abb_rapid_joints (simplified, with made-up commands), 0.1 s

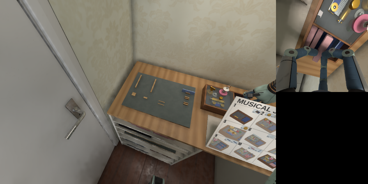R joints 20 44 73 5 52 -23, 578 -214 96, 7 0 -100, 100 -1 7, 10, tips 0 -20 133, 9 3 129, -3 8 132. Torso joints 279. Base. Camera 40 236 699, 54 20 -82, 36 -93 0
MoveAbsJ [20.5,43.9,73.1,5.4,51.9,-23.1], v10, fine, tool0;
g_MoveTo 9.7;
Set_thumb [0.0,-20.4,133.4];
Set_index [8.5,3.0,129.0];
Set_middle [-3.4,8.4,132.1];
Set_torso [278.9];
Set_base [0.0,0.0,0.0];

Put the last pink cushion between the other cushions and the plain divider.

MoveAbsJ [19.9,43.8,73.6,3.6,51.4,-21.3], v80, fine, tool0;
g_MoveTo 0.2;
Set_thumb [0.0,-12.8,129.0];
Set_index [5.8,3.0,127.5];
Set_middle [2.1,-0.9,126.3];
